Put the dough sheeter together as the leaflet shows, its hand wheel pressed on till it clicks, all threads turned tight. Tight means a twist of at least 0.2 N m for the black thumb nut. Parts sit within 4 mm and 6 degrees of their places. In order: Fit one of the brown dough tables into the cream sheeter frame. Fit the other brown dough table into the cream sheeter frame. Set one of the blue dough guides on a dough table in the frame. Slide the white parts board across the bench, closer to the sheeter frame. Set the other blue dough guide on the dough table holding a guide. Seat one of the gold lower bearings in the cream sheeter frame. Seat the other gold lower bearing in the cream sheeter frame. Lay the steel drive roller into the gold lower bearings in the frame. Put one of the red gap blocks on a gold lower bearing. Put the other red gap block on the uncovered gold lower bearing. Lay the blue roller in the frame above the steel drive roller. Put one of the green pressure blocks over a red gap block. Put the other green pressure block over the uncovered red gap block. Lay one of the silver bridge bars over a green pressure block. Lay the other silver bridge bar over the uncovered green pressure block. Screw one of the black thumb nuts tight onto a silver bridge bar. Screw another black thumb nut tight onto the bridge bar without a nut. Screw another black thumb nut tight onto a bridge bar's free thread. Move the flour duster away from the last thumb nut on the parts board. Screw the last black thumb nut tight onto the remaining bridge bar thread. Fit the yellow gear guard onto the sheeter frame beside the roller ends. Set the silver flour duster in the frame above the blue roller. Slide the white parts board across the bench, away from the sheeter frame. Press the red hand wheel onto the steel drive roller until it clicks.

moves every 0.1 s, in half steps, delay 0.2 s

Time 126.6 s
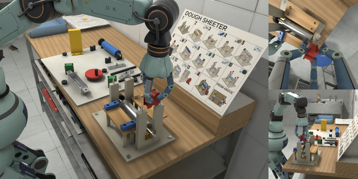C534 R519610401499600504553504415028t500474647i516512645m484512645e438549428

R499500502
hold
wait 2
R500502500
R502506501501502503500
R502510501
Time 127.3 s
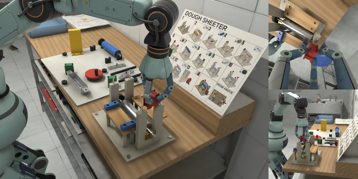C534 R519610401499600504553504415028t500474647i516512645m484512645e438549429

R503512499502500501500
R500512500
R500512500
R500510500
R500510500
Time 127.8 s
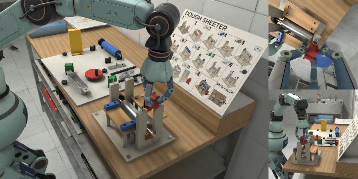C534 R519613401498600505552505415028t500474647i516512645m484512645e439551428

R500508500
R500504500
hold
hold
R500514500
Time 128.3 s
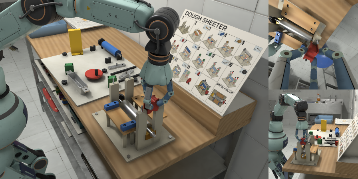C534 R519615401498600505552505415028t500474647i516512645m484512645e439551428

R500530500
R500544500
R502548501
R503550499
R501550498
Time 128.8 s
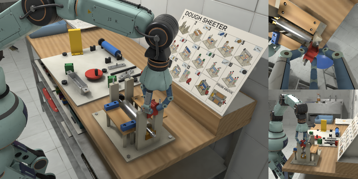C534 R519622401498600505552505415028t500474647i516512645m484512645e440552428

R500550500
R500546500
R500536500
R500524500
R500512500
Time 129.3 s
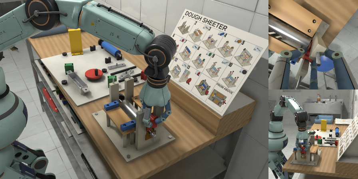C534 R519636401498600505552505415027t500474647i515512645m485512645e441555428

hold
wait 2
Rt500504499i498497499m502497499
Rt500501500i499500500m501500500
Rt500498500i502501500m498501500
Rt500496500i504502500m496502500
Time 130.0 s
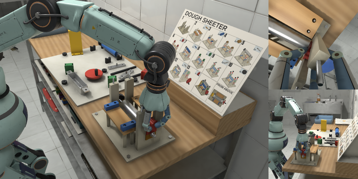C534 R519638401498600505552505415028t500473647i515512645m485512645e441556428

Rt500492499i510504500m490504500
Ri511504501m489504501
Rt500498499
Rt500501500i505501501m495501501
hold
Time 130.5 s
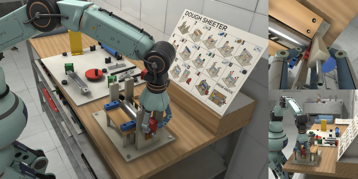C534 R519638401498600505552505415048t500466646i526516646m474517646e441556428

hold
hold
R500482500
R501458498
R501430496502500501500
R502410494
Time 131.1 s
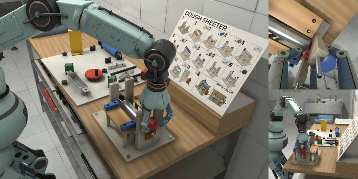C534 R519634401498600505552505415049t500467646i528516646m472516646e441554428

R506410496503500499500
R510422502
R511440515501498498500
R510460534501496496500
R506478558501492496500
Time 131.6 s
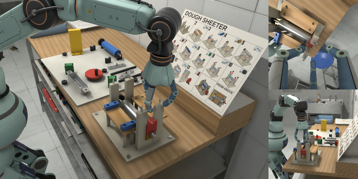C534 R521612401499600506553506415049t500467646i528516646m472516646e440554427

R500490579499490497500
R493504600499488497500
R491516617500486496500
R489524622499484497500
R489528624499484497500
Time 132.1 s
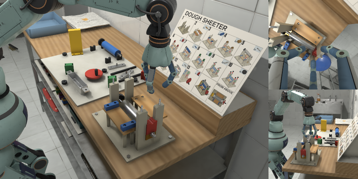C534 R521611424502600506561503421049t500467646i528516646m472516646e435543440

R490530620499486497500
R488530620499486497500
R487532622501484498500
R488532620501486498500
R489534618498486499500
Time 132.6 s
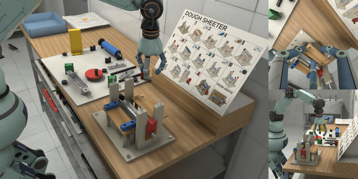C534 R518620461504600505573501432049t500467646i528516646m472516646e431537456

R491534617498486499500
R493536617501486498500
R494540620500486500500
R499544613498486499500
R505550609497488501500
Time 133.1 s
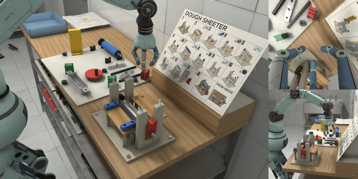C534 R516629491504600504581499441049t500467646i528516646m472516646e433541470

R513554593497492501500
R523554573497496501500
R523546547497498503500
R519534529
R509520514
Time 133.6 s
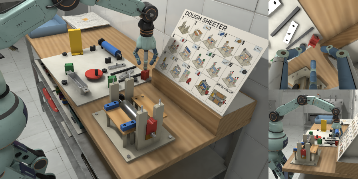C534 R520643513501600500584499446049t500467646i528516646m472516646e440559482

R503506503
hold
hold
hold
R500512500
R500524500
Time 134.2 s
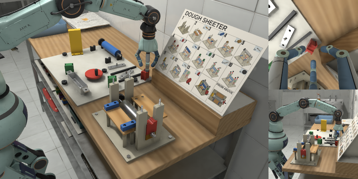C534 R521645515501600500585499447049t500467646i528516646m472516646e442563484

R500534500
R500534500
R500528500
R500518500
hold
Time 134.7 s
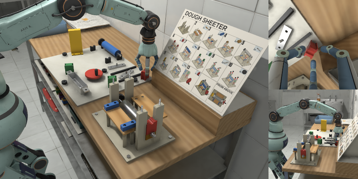C534 R521652515501600500584499447049t500467646i528516646m472516646e443566484

R500502500
Rt500505500i497498500m503498500
hold
Rt500505500i497498500m503498500
Rt500505500i497498500m503498500
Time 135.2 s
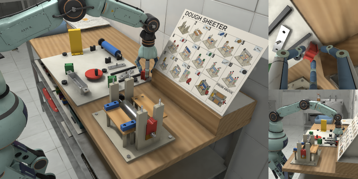C534 R521654515501600501585499447045t500470646i526516646m473516646e443566484

Rt500505500i497498500m503498500
Rt500505500i497498500m503498500
Rt500501500i500499500m500499500
Rt500504498i496497498m504497498
Rt500507497i491495497m508495497
Ri491494496m509494496
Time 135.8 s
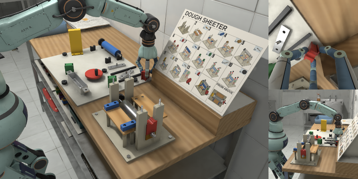C534 R521654515501600501585499447037t500475647i523514646m477514646e443566484

Rt500508497
Ri495494498m503497499
Rt500506498i498495499m500498501
Ri498494499
Rm500497500
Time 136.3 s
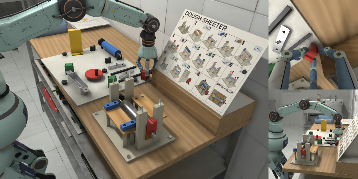C534 R521654515501600501585499447032t500475646i520514646m481512645e443566484

R500496500
R500480500
R499462497500496500500
R495442485500484500500
R487430472500470500500t500508497i497493498
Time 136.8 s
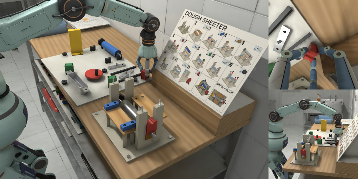C534 R521651515501600500585499447032t500475647i521513646m481512646e442564484

R480430456498450499500t500509497i497492498m501496499
R475434443497434501500i496491497m502496498
R471442435497428501500i495491497m502495498
R472448434497424501500
R472452434497424501500m501496499
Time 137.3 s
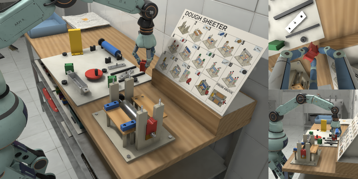C534 R516633504502600500599498487032t500475647i521512646m481512645e435547477

R472454434497424501500
R471454435497424501500
R469456435497424501500
R470456433497422501500
R472456434497424501500m500496499
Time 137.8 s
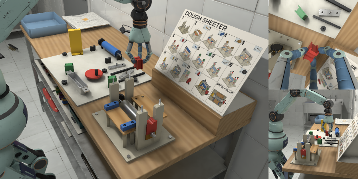C534 R509621486503600499583498556032t500475647i521512646m481512645e424532468

R471456435497426501500
R471458435497424503500
R472458434495422502500
R473460432496422500500m499495499
R471464431497424503500
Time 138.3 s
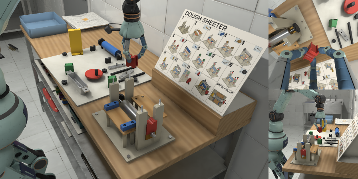C534 R501609468503600499526501597032t500475647i521512646m481512645e414523460

R473470432497426503500
R475482437497432503500
R478496445497442503500
R484514457497454503500
R492530471497468503500
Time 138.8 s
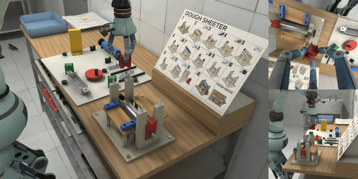C534 R493601449503600498460503591032t500474647i521512646m480511645e407518455

R495540485499484502500i497494498m499498501
R498542495500494500500t500507497i498495499
R501526498
Rt500508497m499498500
Rt500509497i498494498
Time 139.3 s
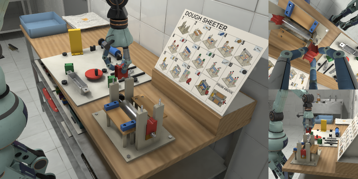C534 R491610444502600497442504581033t500474647i521513646m480511646e408519454

hold
hold
R499502502
R501506503502500501500
R502508501504500501500
R502510501504500500500
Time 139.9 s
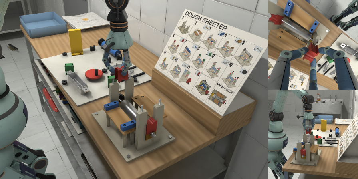C534 R491611444502600497442504581033t500475647i521513646m480512646e409519454

R500510500
R498510499
R500510500
R500510500
R500508500
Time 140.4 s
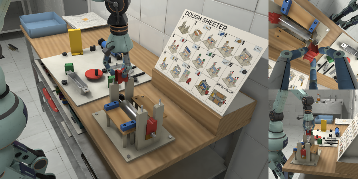C534 R491614444502600499442502581033t500475647i521513646m480512646e410520453

hold
hold
hold
R500514500
R500530500
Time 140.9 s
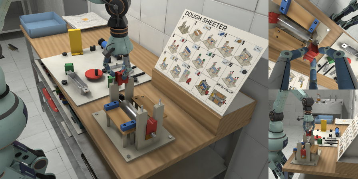C534 R492615444502600499442502581033t500475647i521513646m480512646e410520453

R500544500
R500548500
R500550500
R502550501
R502550501
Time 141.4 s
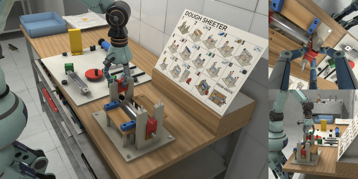C534 R492626444502600499442502581033t500475647i521513646m480512646e414522453

R500546500
R500536500
R500524500
R500512500
hold
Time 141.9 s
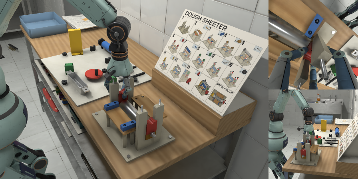C534 R492637444502600499442502581033t500475647i521513646m480512646e419526453

hold
Rt500506498i498496499
Rt500502500i499499500m500499500
Rt500499500i501500500m499501500
Rt500497500i503501500m497502500
Rt500495499i505502500m495503500
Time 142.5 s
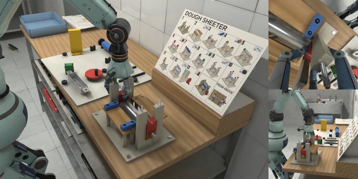C534 R492638444502600499442502581034t500474647i521514646m480512646e419526453

Rt500494499i507503500m493503500
Ri505502501
Rt500498500i503501500
Ri501500500
Rm499501501
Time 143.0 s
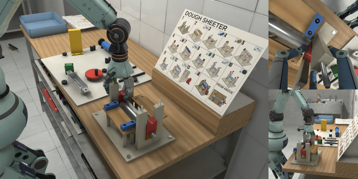C534 R492638444502600499442502581049t500467646i528516646m472516646e419526453

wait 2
R500482500
R500460500
R500440500
R497432501
R497428501
R496432505500502500500
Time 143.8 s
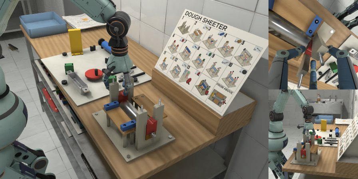C534 R492628444503600499442502581049t500467646i528516646m472516647e414522453

R491444518500508500500
R485460533500514500500
R479476554500520500500
R478490575500526500500t500497500i503501500m498501500
R480504597501532498500
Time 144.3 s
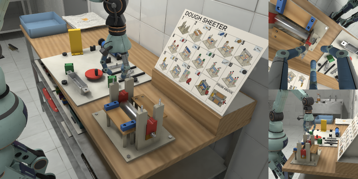C534 R489613450503600499448502586049t500467646i528516646m472516647e406518456

R484514609503536499500t500495500i505503500m495503500
R486520615504536500500
R487524617504536500500t500495500i505503500m495503499
R489526618503536499500
R490526616504536500500t500495500i505503500m495503500
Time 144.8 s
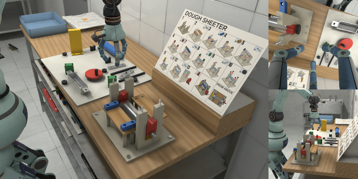C534 R484616481504600500481501598061t500462646i533519646m467519647e404518464

R489528618504536500500t500496500
R489528618505536498500t500494500i505503500m495503500
R489528618505536498500
R489528618504536500500t500495500i505503500m495503500
R491528619504536500500t500496500
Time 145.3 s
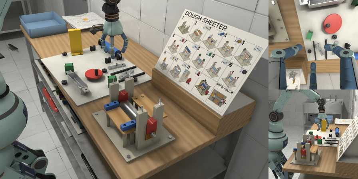C534 R481623510505600501511499599074t500455646i539522646m461522647e409523476

R491528619504536500500t500495500i505503500m495503500
R489528618505538498500t500496500
R490526616507536498500t500495500i505503500m495503500
R489528618506536500500t500496500
R490528620506536500500
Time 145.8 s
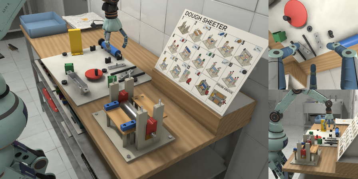C534 R478630543506600502544495590087t500448646i545526647m455526647e414534492

R491530623504536500500
R491528623505538498500
R490528616507536498500
R490524603506532500500
R495520580504524500500
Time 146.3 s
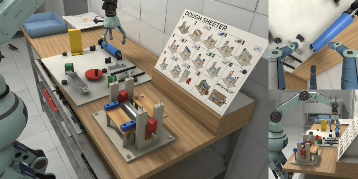C534 R475638576507600504572492569094t500445646i548527647m452528647e416554511

R497514552503516499500
R498506527503508499500
hold
hold
hold
